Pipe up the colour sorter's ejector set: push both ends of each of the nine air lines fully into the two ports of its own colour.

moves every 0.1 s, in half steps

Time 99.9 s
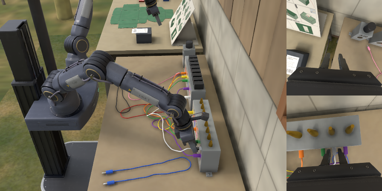C536 R542717457535594499497500400027e453631480 L518681692534594506515500401027e423613669

R479444522500508500500
R467442548500518500500
R464464574500528500500
R463490592500534500500
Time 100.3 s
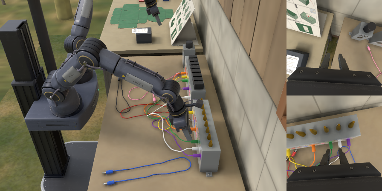C536 R537707466535594495485500401027e447620487 L518681692534594506515500401027e423613669

R463504601500538500500
R466506595500538500500
R469506590500538500500
R467508589502540501500
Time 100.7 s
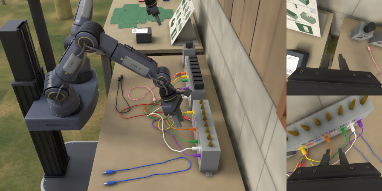C536 R530709487532594486459500409027e445612503 L518681692534594505515500401027e423613669

R468506587502540501500
R471504582501538503500
R470504584499538502500
R472506580500538500500
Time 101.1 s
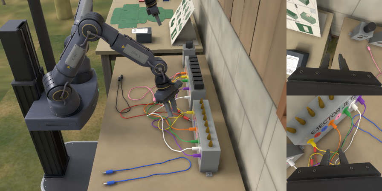C536 R524710503527594479438500422027e444609520 L518681692534594505515500401027e423613669

R470506584500540500500
R469506581502540501500
R470506584502540501500
R470506584500540500500
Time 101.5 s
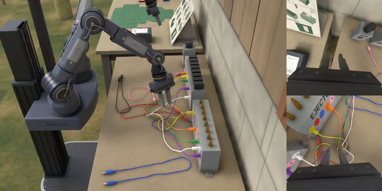C536 R518711522519594471416500445027e443610536 L518681692534594505515500401027e423613669

R468506587500538500500
R466506591500538500495
R467506594500538500500
R465512597502538501500
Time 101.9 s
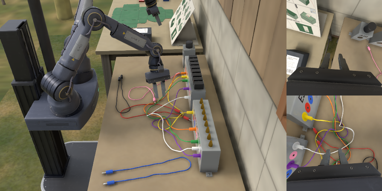C536 R511713542510594467404500471022e441614552 L518681692534594505515500401027e423613669

R466530595503536499500
R469546586501530498500
R476544564500518500500
R485532540
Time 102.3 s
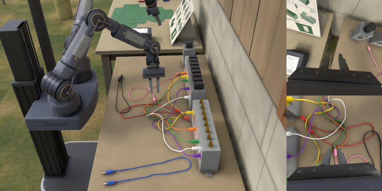C536 R505721560503594466400500492022e440621564 L518681692534594505515500401027e423613669

R491516516
R496506503
hold
hold
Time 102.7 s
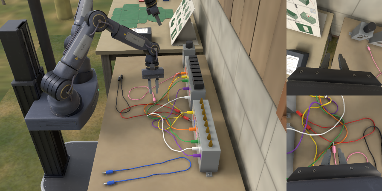C536 R504723562503594466400500492022e440623566 L518681692534594505515500401027e423613669

R498498499
hold
R498508499500500500497
R501528498
R503540499
R501542498
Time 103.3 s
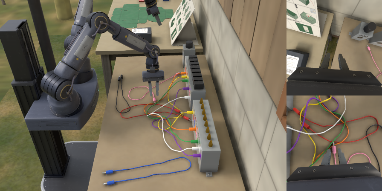C536 R504728562502594466400500492022e442625567 L518681692534594505515500401027e423613669

R498534499
R498526499
R499514497
hold
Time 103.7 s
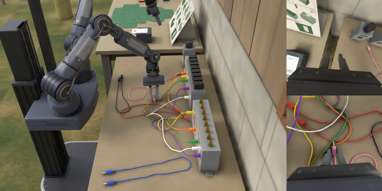C536 R505734563502594466400500492019e444629568 L518681692534594505515500401027e423613669

hold
R498498499501500498481
hold
R498498499500500500500
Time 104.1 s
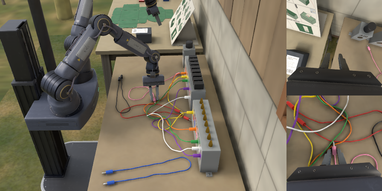C536 R505734563503594466400500492019e444628568 L518681692534594505515500401027e423613669

hold
hold
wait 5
R497500496
hold
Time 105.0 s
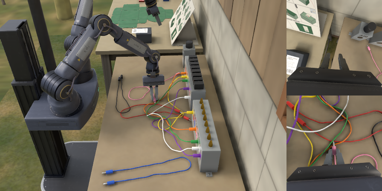C536 R505734563503594466400500492012e444629568 L518681692534594505515500401027e423613669

hold
R498478495
R500456491500498500500
R505432475500484500500
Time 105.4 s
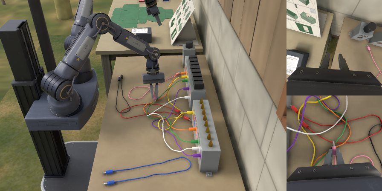C536 R505730562503594466400500491012e443626567 L518681692534594505515500401027e423613669

R510422457500470500500
R515426440502464501500
R516438429500462500500
R518448426500462500500
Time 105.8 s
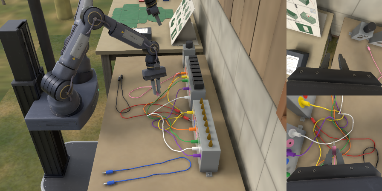C536 R508716551511594468405500468012e439615555 L518681692534594505515500401027e423613669

R517454427500462500500
R517468427500462500500
R518480426500462500500
R519490424500462500500
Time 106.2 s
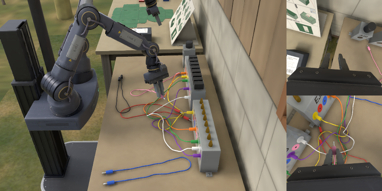C536 R513708533520594473420500440012e438608541 L518681692534594505515500401027e423613669

R517496423500462500500
R518498421500462500500
R519500424501464498500
R518500421501462498500
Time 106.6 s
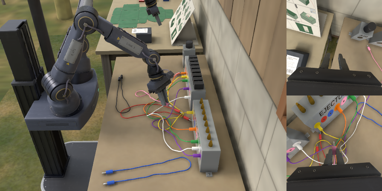C536 R517708517527594480440500420012e439606526 L518681692534594505515500401027e423613669

R517498423500462500500
R518498421500462500500
R520498418500462500500
R521500416500462500500
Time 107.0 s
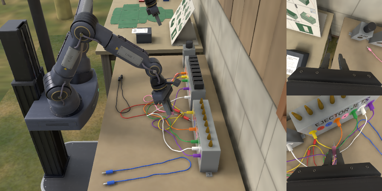C536 R522708500531594488464500407012e439606510 L518681692534594505515500401027e423613669

R522498414500462500500
R523500408500460500500
R525504404500462500500
R533528420500470500500
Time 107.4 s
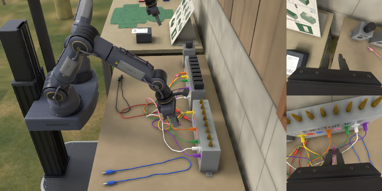C536 R527709481533595497490500400012e441612494 L518681692534594505515500401027e423613669

R540550444500480500500
R532550472
R519534490
R507516499
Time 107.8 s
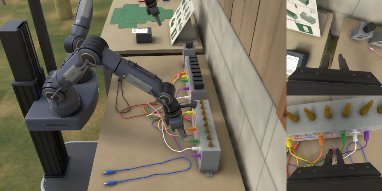C536 R534718476532595499497500400012e449620488 L518681692534594505515500401027e423613669

hold
hold
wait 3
R499498502500498500500
hold
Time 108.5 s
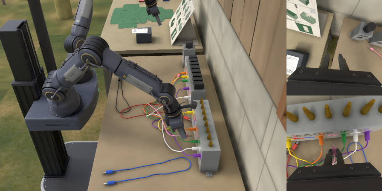C536 R534719476532595499496500400012e449621488 L518681692534594505515500401027e423613669

hold
hold
R512498500 L503508481
R523498499 L512520458500498500500
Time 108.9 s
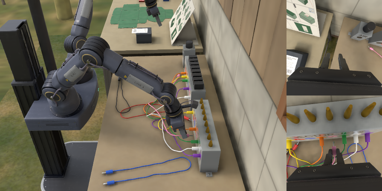C536 R535718476532595499497500400012e450622488 L519682689534594505515500401027e423613669

R525500500 L521532434500494500500
R518500501 L523540417500490500500
R516498500 L525542409500488500500
R519498499501500498500 L526544407500488500500e540510485
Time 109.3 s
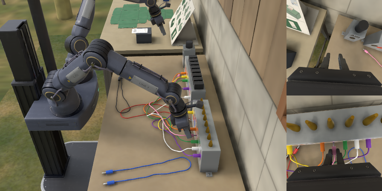C536 R539719476532595499497500400012e453624489 L523690674533594508521500402027e428613665

R524496497500500496500 L527544410500486500500
R529496498499500493500 L527546410500486500500
R534494496499502490500 L530544409500486500500
R540492497499502486500 L530546409500484500500
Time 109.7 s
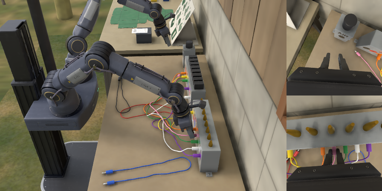C536 R542719476533594500497501400012e455627489 L529699656532594511531500405027e439615660

R539492496 L530546409500484500500
L529546411500486500519
L531548410500486500500
R530492496 L530548412500486500500e557530454
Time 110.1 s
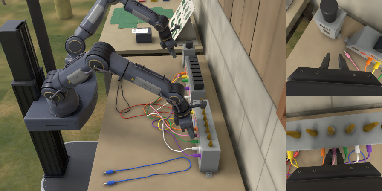C536 R543719476533594500497501400012e455628489 L536710634530594515542501409027e451620651

R513494498498500492500 L528556415500488500500
R495498497498500499500 L526560423498492499500
R492498498 L518550442
L509532464
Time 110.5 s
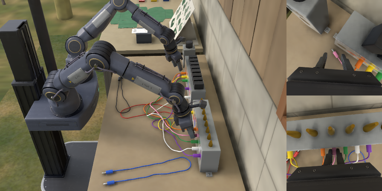C536 R543719476533594499497500400012e455626489 L542722620530594516547500412046e462627641

R495498502500500500500 L500514484501500498500
hold
L498498499
hold
R494498499500500500515
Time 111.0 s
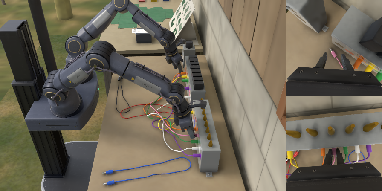C536 R543719476533594499497500400012e455626489 L542723619530594517547500412046e464628639

R496498498
R498496499
R496480500 L497498501
R488462498500502500500
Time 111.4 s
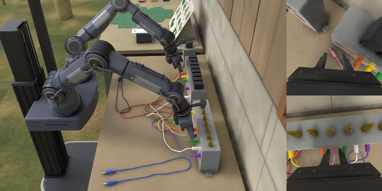C536 R543717476533594499497500400026e454626489 L542723618530594516547500412046e464628639

R470446493500514500500
R454442484500528500500
R439460473500544500500
R432486467500556500500
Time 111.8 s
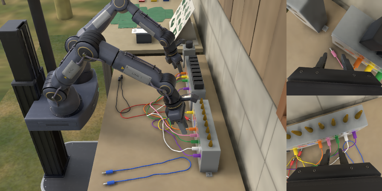C536 R534707473533594493478501402027e446617492 L542723618530594516547500412046e464628640

R431500464499562502500
R433502463499564502500
R437504465500564500500
R439504466500564500500
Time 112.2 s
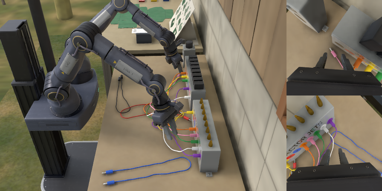C536 R519708464525594478433500425027e442611498 L542723619530594516547500412046e464628640

R439504469500566500500
R441504470500566500500
R443504471500564500500
R444504469500564500500
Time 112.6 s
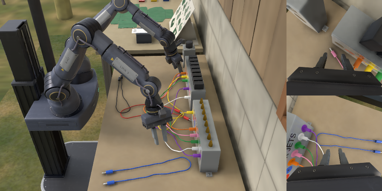C536 R509709458514594470409501459027e442609504 L542723619530594516547500412046e464628639

R444504469499562502500
R445506472499562502500
R445506472500564500500
R445504472500564500500
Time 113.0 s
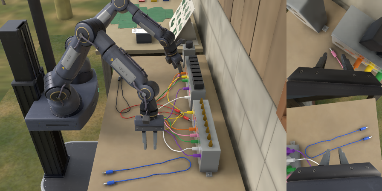C536 R497711452499594467400500504027e444610508 L542723618530594516547500412046e464628639

R443504471500564500500
R443504471499562502500
R442504468499564502500
R442504468500562500500
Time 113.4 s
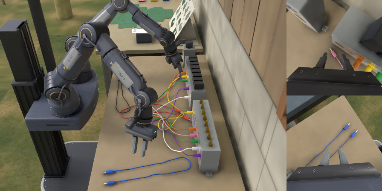C536 R486712446483594471413500548027e448613508 L542723618530594516547500412046e464628640

R438506468500562500500
R438506468500562500495
R436508467499564502500
R434514466499564502500
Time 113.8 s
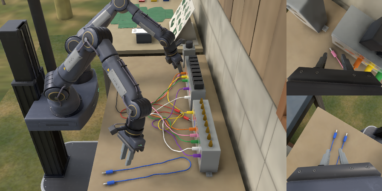C536 R473713439472594481443500582027e451616504 L542723618530594516547500412046e464628640

R434530466500562500500
R436542467500556500500
R450540475500534500500
R464532482
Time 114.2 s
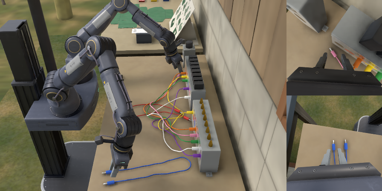C536 R461721432466594493478499598022e454622496 L542723618530594516547500412046e464628640

R480516491
R492504498
R499498502498500499500
hold
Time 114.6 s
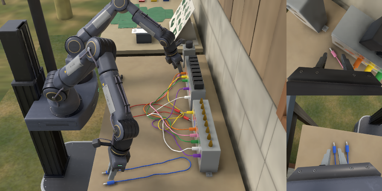C536 R458723431467594493479500598022e454623495 L542723618530594516547500412046e464628640

hold
R500518500500502500500 L500516500500506500500
R500538500500506500500 L500534500500514500500
R500544500 L502544501500512500500
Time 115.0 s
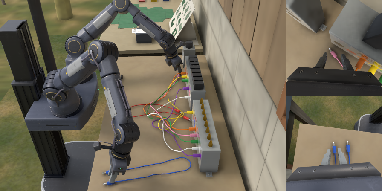C536 R459729431466594494481500598022e456626494 L542728618531594515542501409046e465630640

R497538501500502500500 L499542502498506499500
R499530502 L499532502
R499520502 L496522503500502500500
L497510501
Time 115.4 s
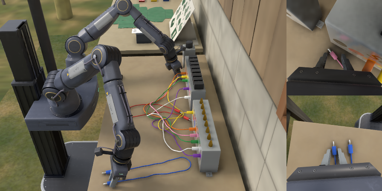C536 R459734431466594494482500598022e459630492 L542734618531594514540500408046e467633640

R497500501
R497498501
R497498501500500500478 L499498502500500500460
L499498502500500500460
L499498502500500500460
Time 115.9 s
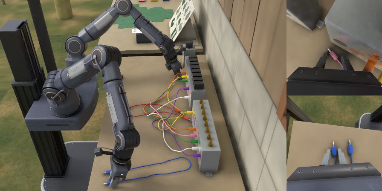C536 R458734431466594494482500598022e459630492 L542734618531594514540500408046e467633640

hold
hold
L497498501500500500466
hold
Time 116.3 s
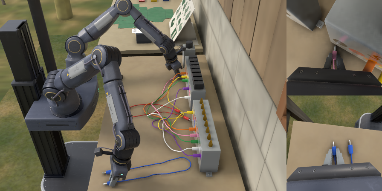C536 R458734430466594494482500598012e459630492 L542734618531594514540500408013e467633640

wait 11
L499500502
hold
hold
R499478502 L489482503
R503454504500496500500 L482462499
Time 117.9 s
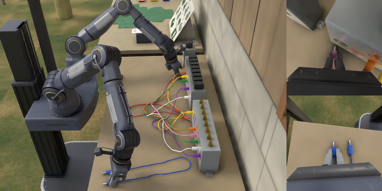C536 R459733430466594494482500598012e458629492 L542733619531594514540501408012e467632640

R515434515500474500500 L476436482498506499500
R527428529500450500500 L477422460500512500500e470462504
R538432539500438500500 L485422437500516500500
R545442543500436500500 L496432420500516500500
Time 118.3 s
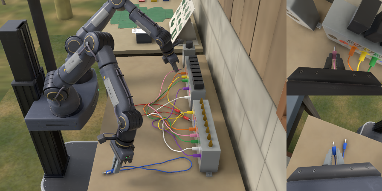C536 R464719436470594484453500588012e451617501 L538719611533594511533500406012e461624640

R548452545500436500500 L499442410500518500500
R548456545500436500500 L497448407500520500500
R547464547500436500500 L489466400500520500500
R547474547500436500500 L483486395501520498500
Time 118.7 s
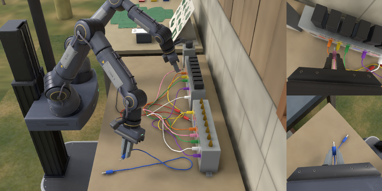C536 R474710445480594472418500557012e443609508 L537708591534594507519500402012e461622632

R550486546500436500500 L479498393499520497500e514512453
R551492549500436500500 L478498394498520499500e516516454
R549496548498438499500 L479500397500518500500e516518447
R549498548498436499500 L484504397500516500500
